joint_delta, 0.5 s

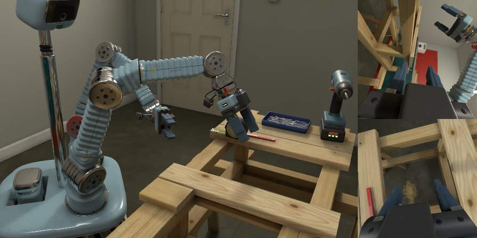R joints -32 11 -39 74 -35 69 42, 545 -434 894, 38 -41 -83, -73 -68 0, 72. L joints -23 21 10 129 114 52 -65, 375 -173 806, 9 -100 1, 0 1 100, 44. Torso joints 254. Camera 104 -1249 1303, 25 89 -38, 96 -26 2

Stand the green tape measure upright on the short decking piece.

R379574512457494599626500 L628441425463270613650500
